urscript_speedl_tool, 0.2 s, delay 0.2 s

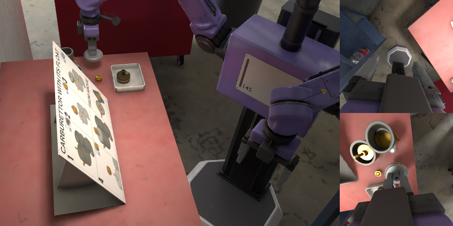R -201 860 1112, 0 100 0, -18 0 98, 21. L 282 700 507, 0 100 0, -80 0 60, 94. Base. Camera 947, 7 72 69, 100 -10 0

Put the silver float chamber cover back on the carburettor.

speedl(in_tool([0.133, -0.148, -0.052, 0.00, 0.00, 0.00]), a=5) # right
rq_move(225) # right
speedl(in_tool([0.000, 0.000, 0.000, 0.00, 0.00, 0.00]), a=5) # left
rq_move(0) # left
set_base([0.000, 0.000, 0.00])
